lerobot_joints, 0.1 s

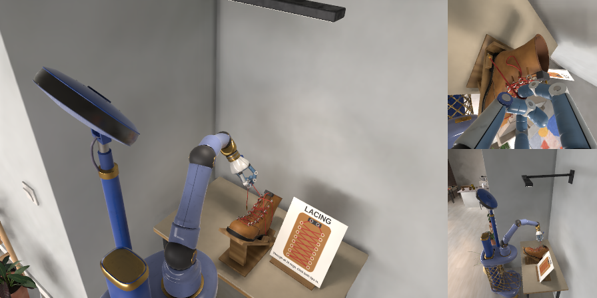R joints -19 34 5 83 139 -78 -55, 568 46 1086, 9 -61 -79, 1 -79 61, 10, tips 0 27 98, 4 -1 131, -8 3 132. Torso joints 580. Base. Camera -517 -618 2174, 65 50 -57, 62 -79 2
{"j1.pos": -18.7, "j2.pos": 34.2, "j3.pos": 5.4, "j4.pos": 82.8, "j5.pos": 139.5, "j6.pos": -78.1, "j7.pos": -54.6, "grip.pos": 7, "thumb_x.pos": 0.0, "thumb_y.pos": 27.1, "thumb_z.pos": 97.9, "index_x.pos": 3.6, "index_y.pos": -0.9, "index_z.pos": 130.9, "middle_x.pos": -7.8, "middle_y.pos": 2.6, "middle_z.pos": 132.1, "t1.pos": 580.5, "forward.pos": 0.0, "left.pos": 0.0, "turn_left.pos": 0.0}

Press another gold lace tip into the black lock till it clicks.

{"j1.pos": -17.5, "j2.pos": 32.2, "j3.pos": 6.3, "j4.pos": 81.8, "j5.pos": 141.1, "j6.pos": -79.6, "j7.pos": -57.1, "grip.pos": 4, "thumb_x.pos": 0.0, "thumb_y.pos": 27.0, "thumb_z.pos": 97.4, "index_x.pos": -2.5, "index_y.pos": -1.4, "index_z.pos": 126.8, "middle_x.pos": -2.8, "middle_y.pos": 1.6, "middle_z.pos": 129.5, "t1.pos": 580.5, "forward.pos": 0.0, "left.pos": 0.0, "turn_left.pos": 0.0}
